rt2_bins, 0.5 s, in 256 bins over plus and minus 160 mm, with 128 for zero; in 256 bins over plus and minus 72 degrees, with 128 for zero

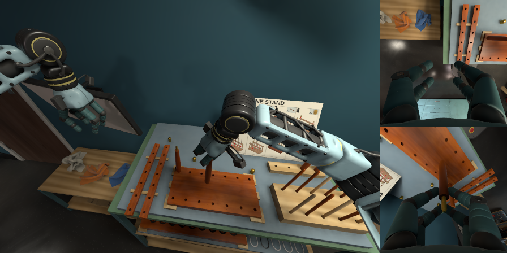R 426 -4 1042, 21 22 -95, -71 70 1, 11, tips 19 -13 130, 19 13 130, -19 5 128, -19 -5 128. L 432 371 1126, 0 0 -100, 0 -100 0, 39, tips 19 27 131, 19 -27 131, -19 -27 131, -19 27 131. Base. Head 7 41. Camera 138 12 1418, 75 10 -66, 13 -99 0

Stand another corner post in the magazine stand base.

0 95 205 117 129 129 147 255 128 128 128 128 128 128 128 128 128 128 128 128 128 128 128 128 128 128 165 128 128 128 128 128 128 128 128 128 128 128 128 128 128 128 128 128
